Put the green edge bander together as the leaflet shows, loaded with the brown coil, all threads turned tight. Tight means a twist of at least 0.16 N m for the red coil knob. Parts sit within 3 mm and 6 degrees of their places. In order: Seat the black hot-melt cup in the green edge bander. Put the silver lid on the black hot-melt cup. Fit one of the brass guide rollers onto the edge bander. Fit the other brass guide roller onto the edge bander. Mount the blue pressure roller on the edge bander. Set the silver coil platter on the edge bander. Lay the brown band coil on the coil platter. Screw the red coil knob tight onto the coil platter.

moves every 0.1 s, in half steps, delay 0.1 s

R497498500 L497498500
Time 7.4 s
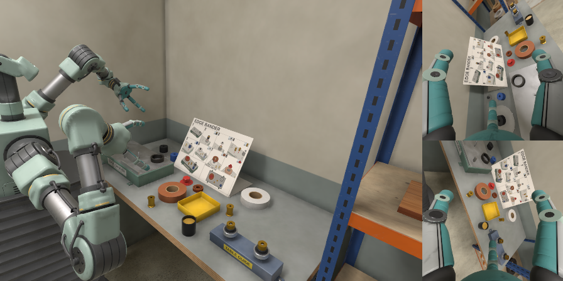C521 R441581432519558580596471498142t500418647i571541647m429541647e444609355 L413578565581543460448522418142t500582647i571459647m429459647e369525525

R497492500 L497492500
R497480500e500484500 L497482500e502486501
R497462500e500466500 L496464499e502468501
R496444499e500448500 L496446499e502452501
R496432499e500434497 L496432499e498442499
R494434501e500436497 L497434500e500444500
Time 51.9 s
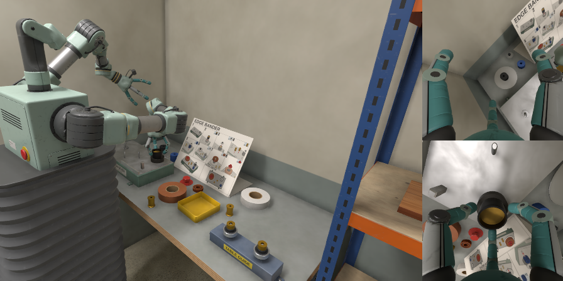C521 R435639560501600501561499579064t500460646i534521647m465520646e466577496 L409577607575557533541500409142t500582647i571459647m429459647e375501530

Ri501500500
R500488497
hold
hold
Rt500508500i493495500m507496500
Rt500512500i490494500m510495500
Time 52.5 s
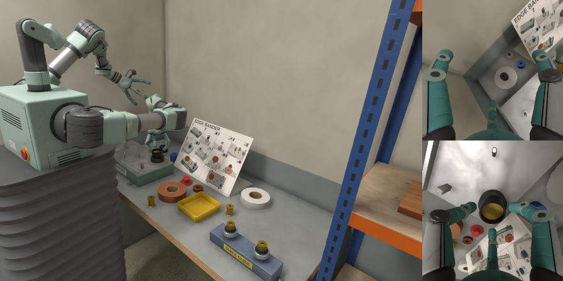C521 R435636559500600500561500579062t500461647i534520647m466519646e466575496 L409577607575557533541500409142t500582647i571459647m429459647e375501530

Rt500512500i490494500m510495500
Rt500510497i487493496m512493496
Rt500503500i498499500m501499500
Rt500510497i488493496m511494496
Rt500520492i477486487m523487488
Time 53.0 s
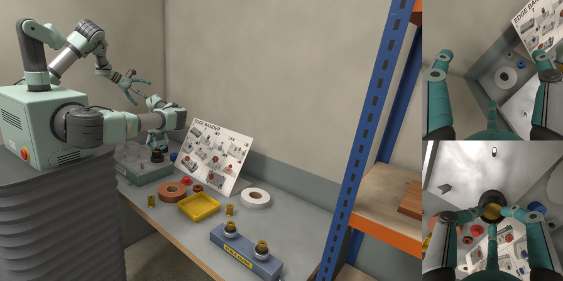C521 R435636559500600500561500579033t500475645i521512645m478512645e466575496 L409576606575557533541500409142t500582647i571459647m429459647e375501530

R500502497t500503499i496497499m504498499
R500504497t500490504i511506505m490506505
R500508497m484509508
R500510497
R499512496
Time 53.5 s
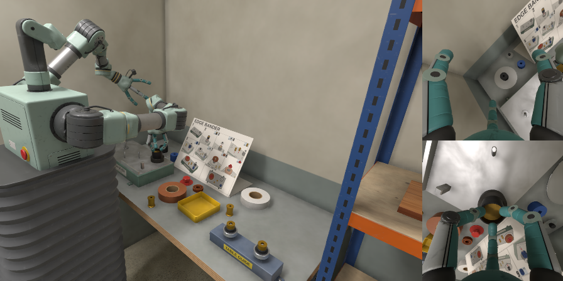C521 R435637560500600500561500579032t500476645i520512646m479512646e466575496 L408576606575557533541500409142t500582647i571459647m429459647e375501530

R499518496t500495502i504503501m497502501
R499524496t500494502i505503501m496502501e493526501
R499530496t500492502
R500536497t500491503i506503502m495503502
R500540497t500490504i507504503
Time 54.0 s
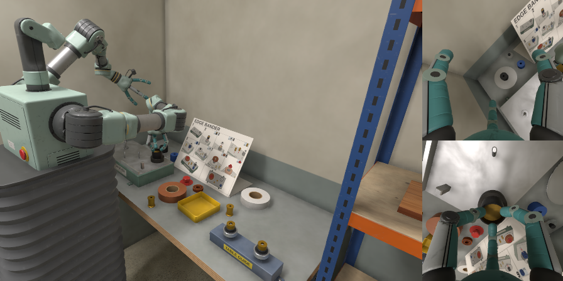C521 R435637559500600501561500579031t500477644i520512645m479512645e465576496 L408576606575557533541500409142t500582647i571459647m429459647e375501531

R500544497t500489504i508504503m494504503
R500548497t500488505i509504504m493504503
R500552497t500487505i509505504m492505503
R500554497t500486506i510505505m491505504
R500556497t500485506i511506505m491506504
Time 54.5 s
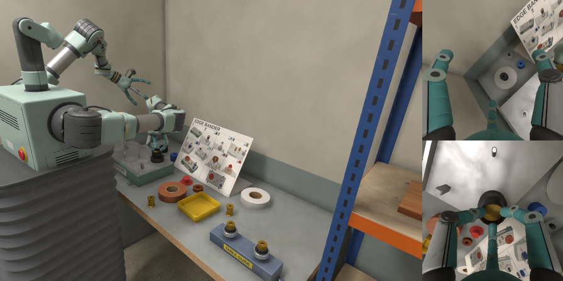C521 R435637559499600501561500579030t500477644i520512645m480512645e465577496 L408576606575557533541500409142t500582647i571459647m429459647e376502531

R500558497t500484507i512506505m490506505
Rt500483507i514507505m489507505
Rt500482507i515507505m488507505
R501502504500500500500t500481507i516507505m487508504
Rt500480507i517508505
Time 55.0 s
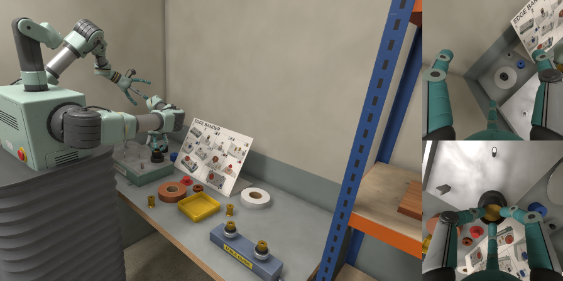C521 R435637560499600500561500579030t500477644i520512645m480511645e464576497 L408576606575557533541500409142t500582647i571459647m429459647e376502531

R500502503t500480507m486509505
Rt500499500i506504501m489507503
Rt500511497i493497498
R501500492t500513496i490495497
R502498493i492496498m492507502
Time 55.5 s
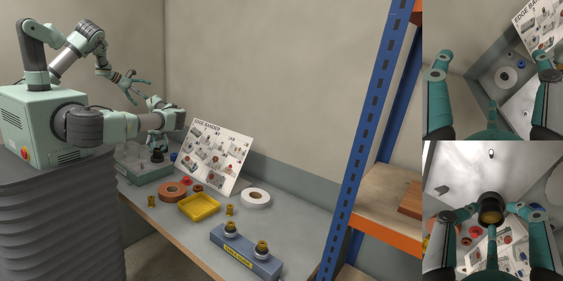C521 R434637560500600500561500580047t500469648i528516648m474515648e465576497 L408576607575557533541500409142t500582647i571459647m429459647e375501530

Rm493506502
Rm494505502
R503498497
R505494496m495504502
R505490493m495503501
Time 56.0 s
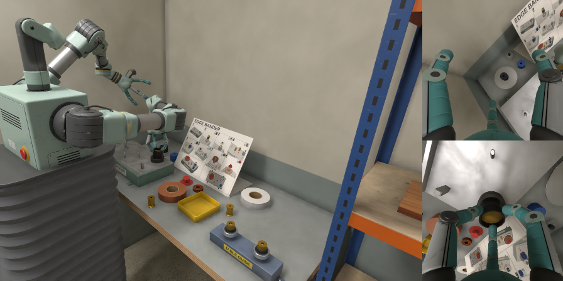C521 R434637560499600500561500580042t500472647i525514647m473516648e465576496 L408577607575557533541500409142t500582647i571459647m429459647e375501530

R505488493m496503501
R505488491m497502500
R504490489m499501500
Rm504497498
Rm505496498
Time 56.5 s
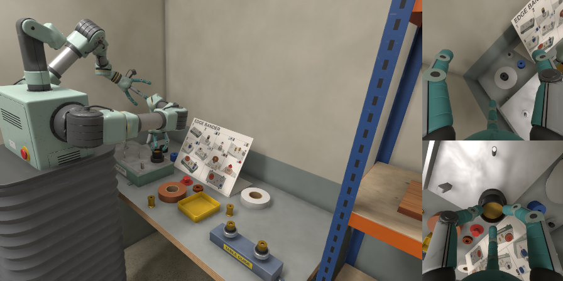C521 R435635559499600500561500579044t500472647i525514647m471518648e467574495 L409576607575557533541500409142t500582647i571459647m429459647e375501530

hold
Rm503498499
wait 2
Rt500506500i495497500m504498500
hold
Rt500506500i495497500m504498500
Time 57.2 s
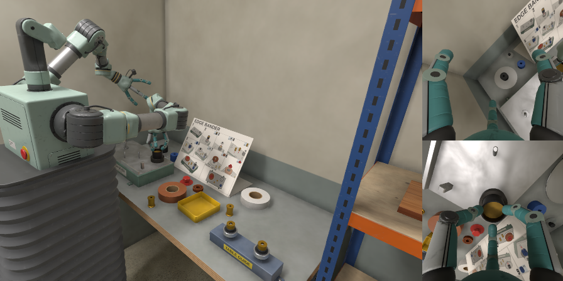C521 R435635559499600500561500579036t500475647i523513647m477513647e467574495 L409576607575557533541500409142t500582647i571459647m429459647e375501530

Rt500506500i495497500m504497500
Rt500505500i495497500m504497500
Rt500506500i495497500m504497500
Rt500506500i495497500m504498500
Rt500506500i495497500m505498500
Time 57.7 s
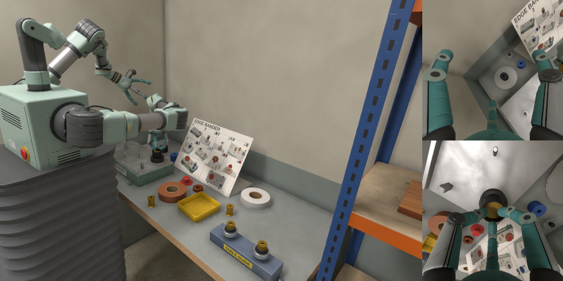C521 R435635559499600500561500579020t500484647i515509647m483510647e467574495 L409576606575557533541500409142t500582647i571459647m429459647e375501530

Rt500505500i494497500m505498500
Rm505497500
Ri497498499m505497500
Rt500503499i496497498m503498499
Rt500501500i499499500m502498500
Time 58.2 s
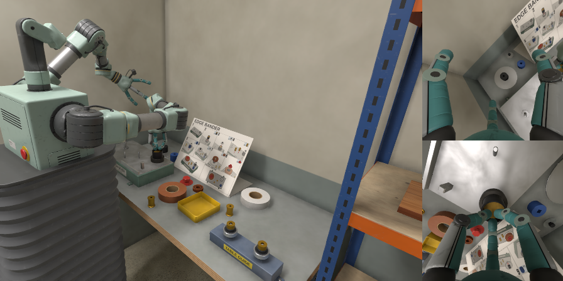C521 R435635559499600500561500579006t500490647i509505647m490506647e467574495 L409576606575557533541500409142t500582647i571459647m429459647e375501530

R499502498m501499500
R498504501t500499500i501501500
R498510501
R499512498
R500516497
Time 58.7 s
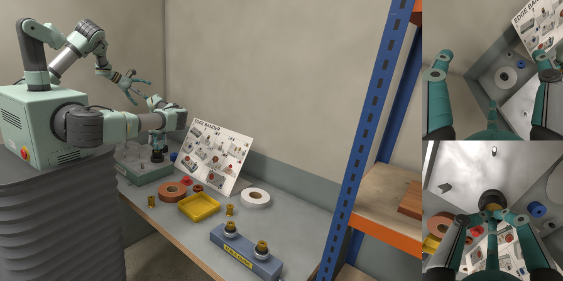C521 R435637559499600500561500579004t500490647i509505646m491505647e466575496 L408576607575557533541500409142t500582647i571459647m429459647e375501530

R500516497
R500514497
R497512497
R497512497
R499514496
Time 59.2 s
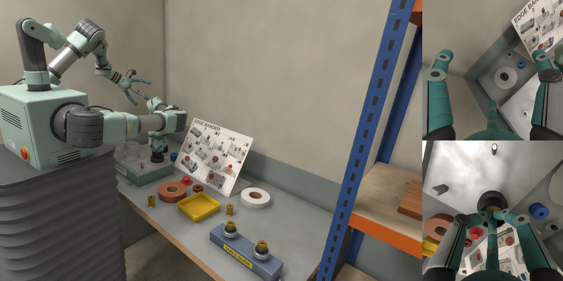C521 R435640559499600501561500579003t500490646i508505646m492505646e466577495 L408576606575557533541500409142t500582647i571459647m429459647e375501530

R500518497i501500501
R500522497
R500526497t500499501i502500502
R500532497m498501501
R502536499i503500502
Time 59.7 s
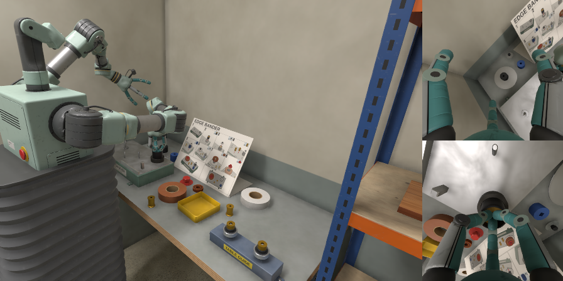C521 R435640559499600501561500579001t500491646i507505646m492504646e466577496 L408576606575557533541500409142t500582647i571459647m429459647e375501531

R502538499t500498502
R500540497i504501502m498501502
hold
Ri505501502m498502502
Rt500497503
Rt500496503i506501503m497502503
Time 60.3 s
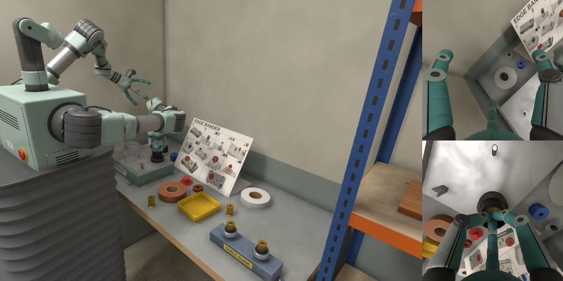C521 R435640559499600501561500579001t500492646i507505646m493504646e465578496 L408576606575557533541500409142t500582647i571459647m429459647e376502531

hold
Rt500495503i507501503m496502503
hold
R502542496t500495503
R502546496t500494503i508501503m495503503
R502548496t500494504
R502550496m495503504
Rt500493504i509501504m495504504
Rm494504504
Ri509501504
Rt500492504i510501504
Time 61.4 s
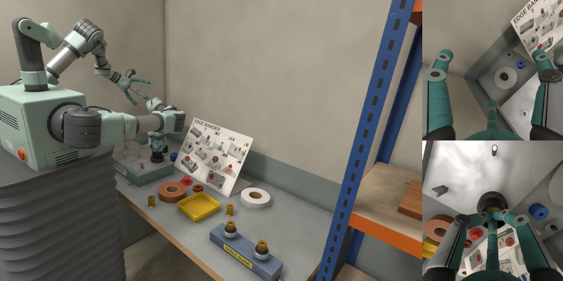C521 R435640559499600501561500579001t500492646i507505646m493504646e465578496 L408576606575557533541500409142t500582647i571459647m429459647e376502531

R502546496m493504504
R502538496t500492505e494530499
R500528497t500491505i511502505m493505505
R500514497m492505505
R500504497
R499492496i511503504
